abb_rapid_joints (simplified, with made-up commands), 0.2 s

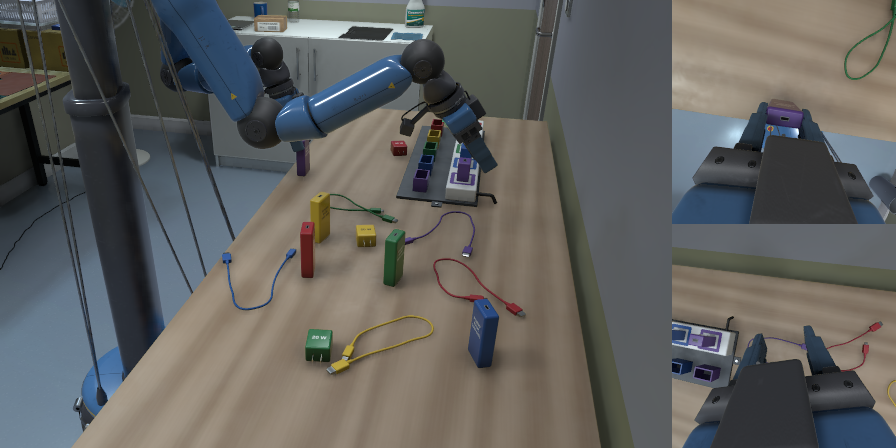R joints 15 23 98 9 -86 -13, 659 -340 1035, 57 0 -82, 0 -100 0, 55. L joints -40 -17 131 -7 -94 19, 332 39 933, 32 -12 -94, -33 -94 0, 45. Torso joints 745. Base. Camera 276 -1391 1478, 9 88 -48, 100 -10 0
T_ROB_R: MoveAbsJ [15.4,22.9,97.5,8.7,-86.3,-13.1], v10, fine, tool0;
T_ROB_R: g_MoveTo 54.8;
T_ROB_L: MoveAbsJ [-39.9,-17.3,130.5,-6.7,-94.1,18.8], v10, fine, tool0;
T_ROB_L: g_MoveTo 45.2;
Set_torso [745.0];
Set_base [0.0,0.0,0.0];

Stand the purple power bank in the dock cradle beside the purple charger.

T_ROB_L: MoveAbsJ [-39.7,-16.0,131.3,-6.7,-96.2,18.4], v80, fine, tool0;
T_ROB_L: g_MoveTo 35.6;
